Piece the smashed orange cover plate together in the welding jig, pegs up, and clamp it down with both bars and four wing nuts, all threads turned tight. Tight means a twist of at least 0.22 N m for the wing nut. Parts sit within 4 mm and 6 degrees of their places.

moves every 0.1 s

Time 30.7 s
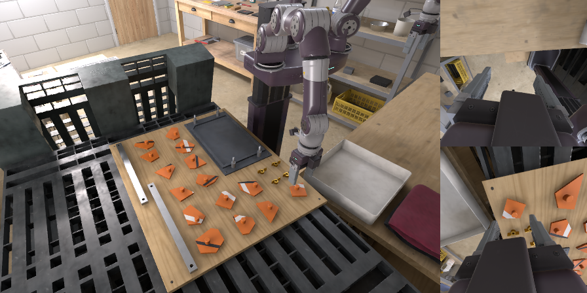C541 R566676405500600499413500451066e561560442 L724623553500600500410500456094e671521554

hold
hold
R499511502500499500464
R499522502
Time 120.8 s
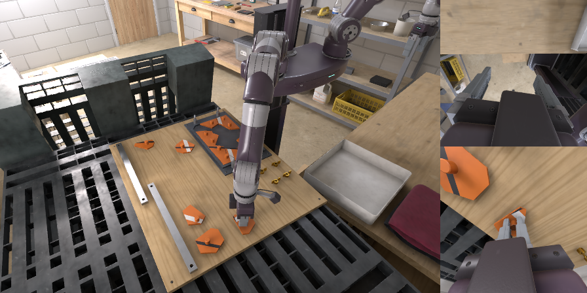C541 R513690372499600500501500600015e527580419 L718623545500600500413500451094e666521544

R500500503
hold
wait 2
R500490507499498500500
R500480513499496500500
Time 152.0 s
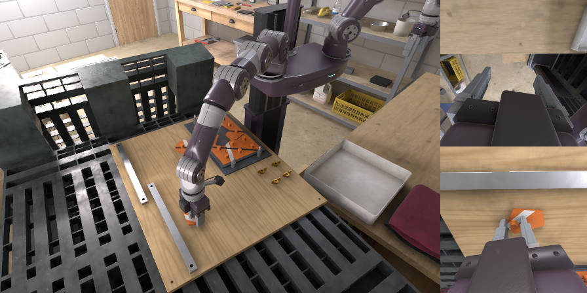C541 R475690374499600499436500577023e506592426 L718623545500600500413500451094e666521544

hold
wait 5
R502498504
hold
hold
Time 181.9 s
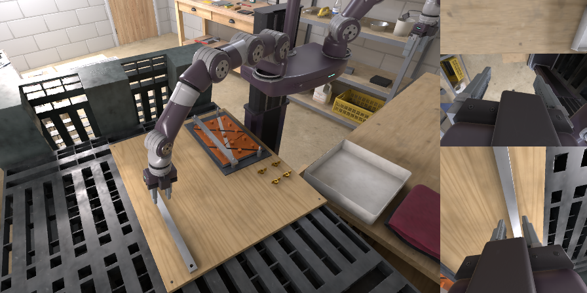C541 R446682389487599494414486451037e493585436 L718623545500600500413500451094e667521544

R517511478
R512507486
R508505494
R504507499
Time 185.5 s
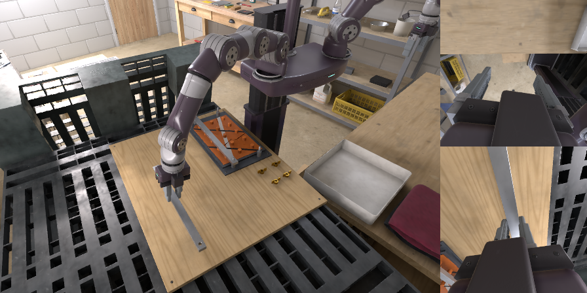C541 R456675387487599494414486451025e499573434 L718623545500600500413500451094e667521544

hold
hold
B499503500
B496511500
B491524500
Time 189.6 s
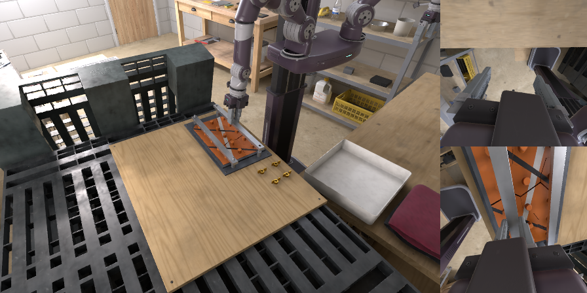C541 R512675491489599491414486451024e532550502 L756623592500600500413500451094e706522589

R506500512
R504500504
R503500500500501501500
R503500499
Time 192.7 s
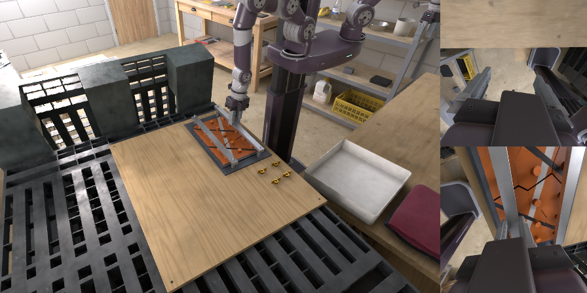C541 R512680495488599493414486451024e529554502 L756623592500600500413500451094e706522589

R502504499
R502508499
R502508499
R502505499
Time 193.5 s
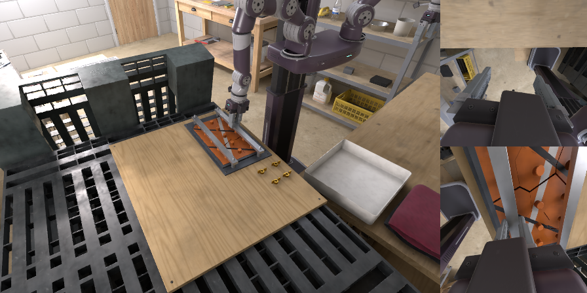C541 R512683495488599492414486451024e528557501 L756623592500600500413500451094e706522589

hold
hold
R502500500500499500512
hold
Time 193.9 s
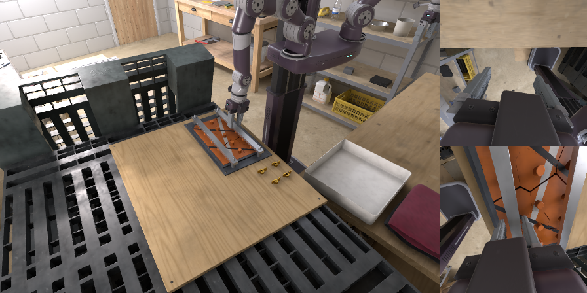C541 R512683495488599492414486451036e528557501 L756623592500600500413500451094e706522589

hold
hold
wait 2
R502494498500501501500
R503487496500503500500
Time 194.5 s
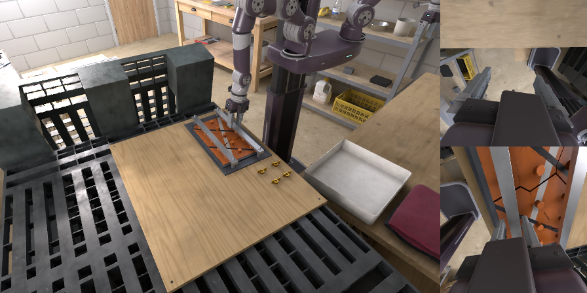C541 R512683495488599492414486450036e528556501 L756623592500600500413500451094e706522589

R505484490500507498500
R508484483499512497500
R512490473498519496500
R517498465498525495500
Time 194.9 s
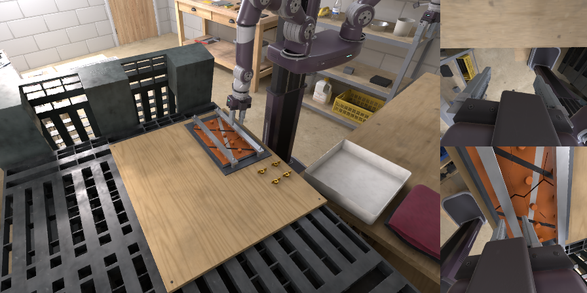C541 R515676488490599493406488467036e533551499 L756623592500600500413500451094e706522589

R518501462500527495500e515508480 Le490495502
R515499461502527497500e519509482 Le490495500
R513497460504528499514
R522501456503533499500
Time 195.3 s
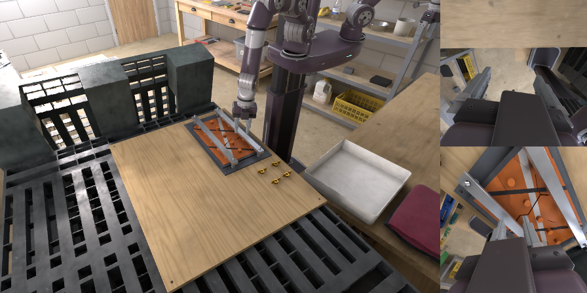C541 R520676472493600498400493506050e542553490 L756623592500600500413500451094e706522589

R525502449502538499500
R525501444501541498500
R525501444499542497500
R523502447497539497500
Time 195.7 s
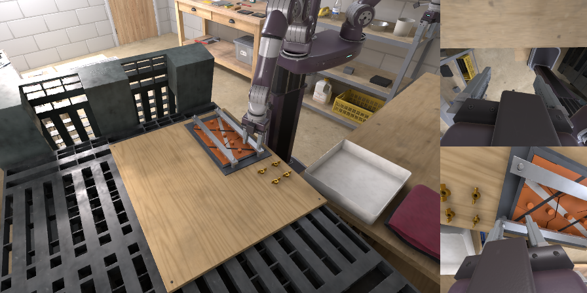C541 R529676450496600503420495560050e552560478 L756623591500600500413500451094e706522589

R521503452497535498500
R518505460497530498500
R514507468497523498500
R509507478497516499500
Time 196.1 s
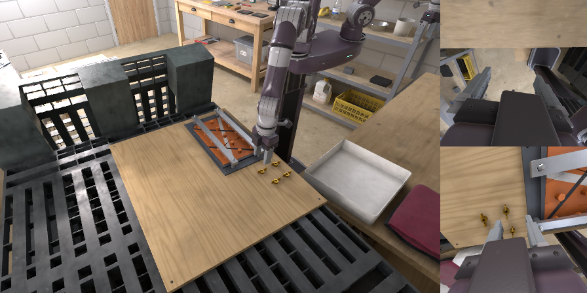C541 R536678432499600501453498588050e557567471 L756623591500600500413500451094e706522589

R505506487498510500500
R503504494
hold
hold
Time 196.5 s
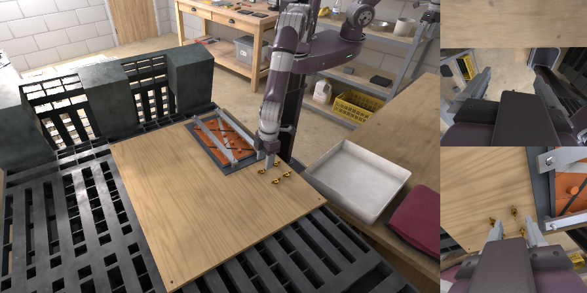C541 R537679429499600500462500592050e558570470 L756623592500600500413500451094e706522589

hold
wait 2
R501500500
R500500501
hold
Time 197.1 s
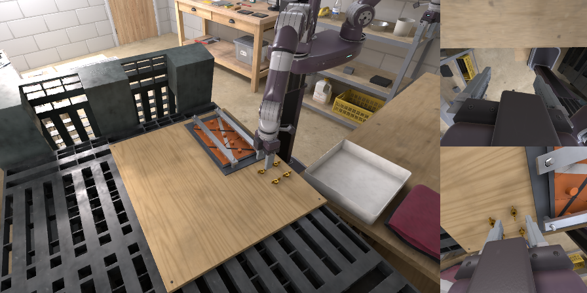C541 R537679429499600499461500592050e558570470 L756623592500600500413500451094e706522589

hold
hold
R500511500500500500480
R499521500
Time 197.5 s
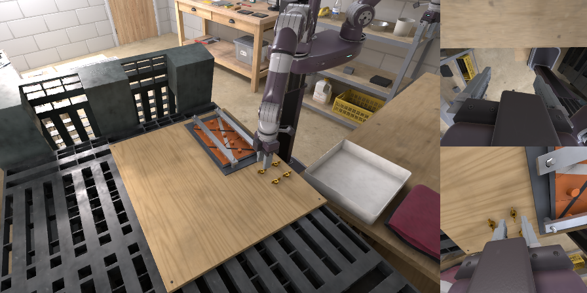C541 R536682429500600500461500592030e557571470 L756623592500600500413500451094e706522589

R498524500
R499520500
R501517500
R502515501
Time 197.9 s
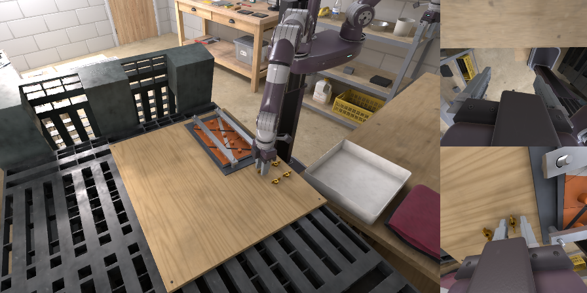C541 R536690429500600500461500592030e556579469 L756623592500600500413500451094e706522589

R502509500
hold
hold
R501500500500500500470
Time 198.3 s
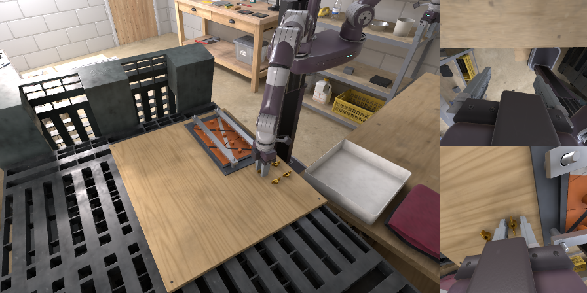C541 R536692429500600499461500592029e556580468 L756623592500600500413500451094e706522589

hold
hold
hold
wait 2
R498491503
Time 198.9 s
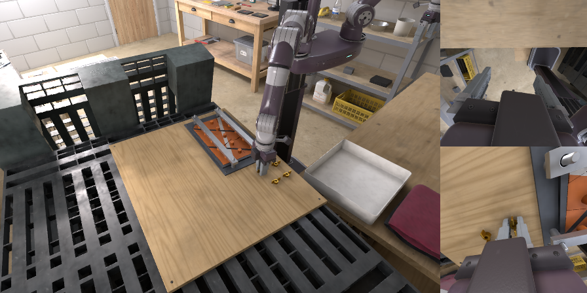C541 R536692429500600499461500592017e556581468 L756623592500600500413500451094e706522589

R494481508500502501500
R487471516500504500500
R480467525501506500500
R471472534501508500500
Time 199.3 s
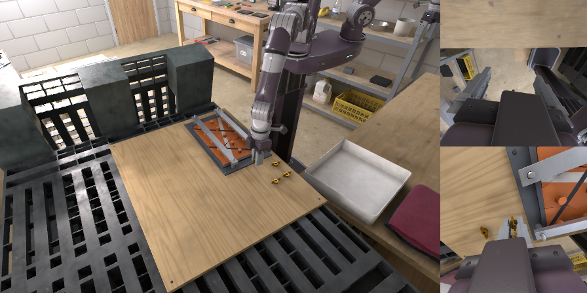C541 R530681436499600499466501594017e552569473 L756623591500600500413500451094e706522589

R464482542501510500500
R458492549501511500500
R454498553501512500500
R453500554501513501500
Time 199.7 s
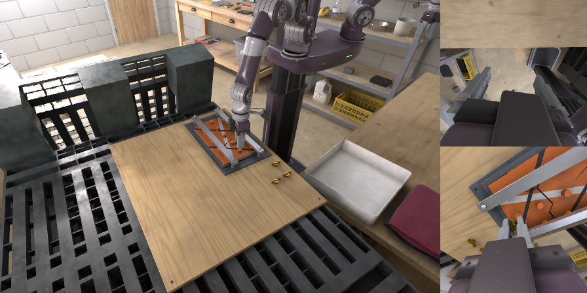C541 R515676453500600499479501598017e540561485 L756623592500600500413500451094e706522589

R453500555501513501500
R453500556501513501500
R453500556501513501500
R453500555501513501500
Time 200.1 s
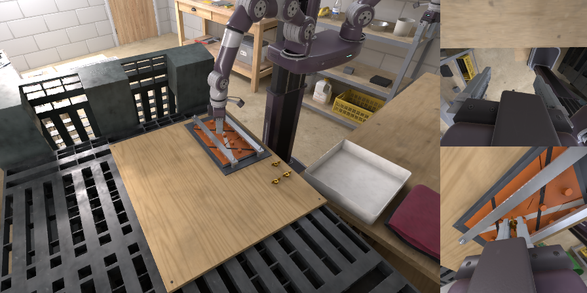C541 R493676479500600499500501600017e527560500 L756623592500600500413500451094e706522589

R454500554501513500500
R457500551501512501500
R461500547501511501500
R468500539501509501500
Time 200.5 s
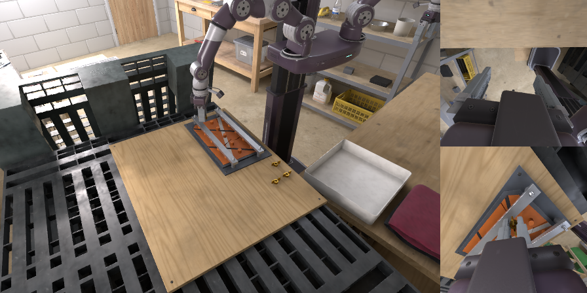C541 R475676501500600499517501599017e518563515 L756623592500600500413500451094e706522589

R475500531501507501500
R483500521501505501500
R491500512
R497499505
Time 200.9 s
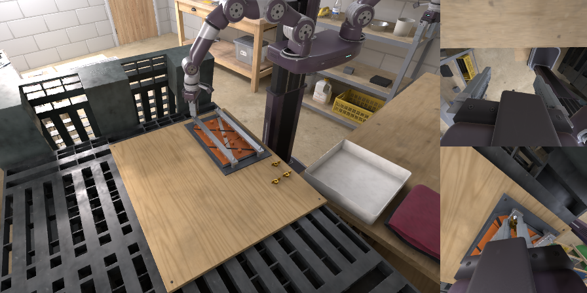C541 R466676511499600500524500597017e514566521 L756623592500600500413500451094e707522589

R501500502
hold
hold
R502500499500501500500
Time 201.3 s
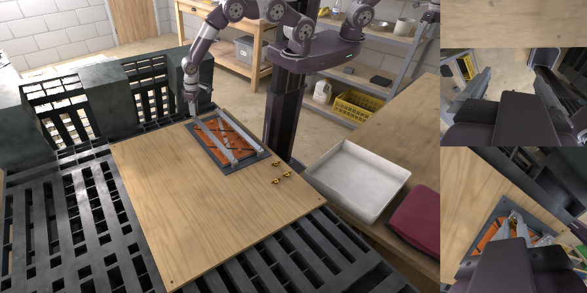C541 R466676512499600500525500597017e514566521 L756623592500600500413500451094e707522589

hold
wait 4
R503499500
hold
R503499499
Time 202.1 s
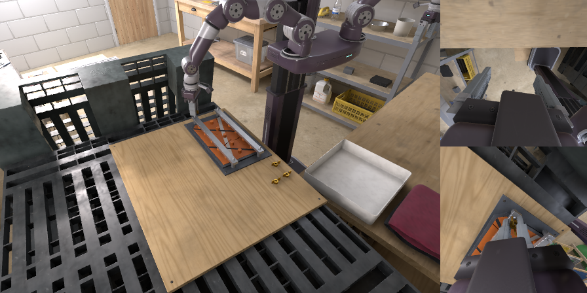C541 R466676512499600500525500597017e514566521 L756623592500600500413500451094e706522589

hold
hold
R503502501
R503505501500501500500
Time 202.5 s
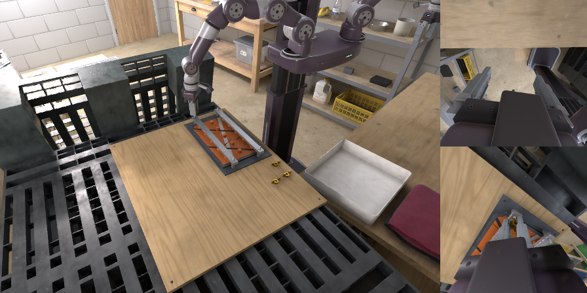C541 R467676512499600500525500597017e514566521 L756623592500600500413500451094e706522589

R503505500500508500500
R502504500500517500500
R502504500500525500500
R502504500500529500500
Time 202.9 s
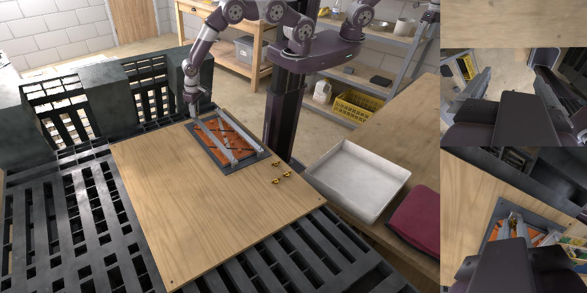C541 R467678512500600500546500589017e513568521 L756623592500600500413500451094e706522589

R502504500500522500500
R502505500500515500500
R502503500500519501500
R502501500500529501500
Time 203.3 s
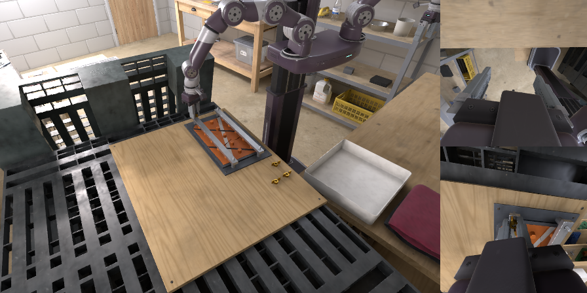C541 R467680512500600500567500574017e513569521 L756623592500600500413500451094e707522589

R503499500500542500500
R503499500500552500500
R503498500500552500500
R503498500500544500500
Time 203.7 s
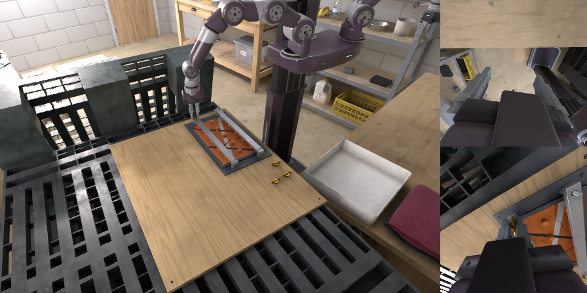C541 R467680512500600500598500519017e513569521 L756623591500600500413500451094e707522589

R503498500500526500500
R502498500500510500500
hold
hold
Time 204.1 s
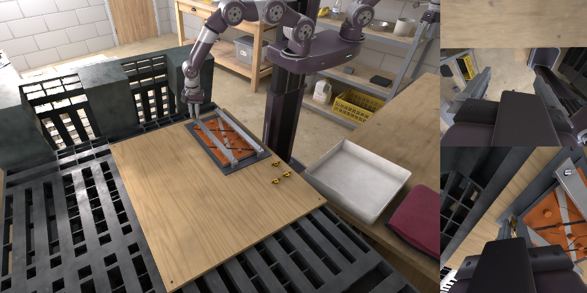C541 R467680512500600500599500486017e513569521 L756623591500600500413500451094e707522589

R502498500500500500533
hold
hold
hold
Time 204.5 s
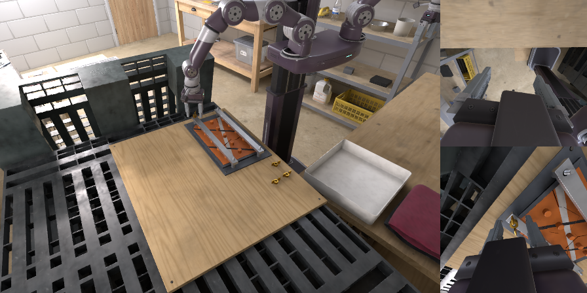C541 R467680512500600500599500486050e513569521 L756623592500600500413500451094e707522589

R503500500
R503495503501498500500
R505490506500496500500
R510492512500494500500
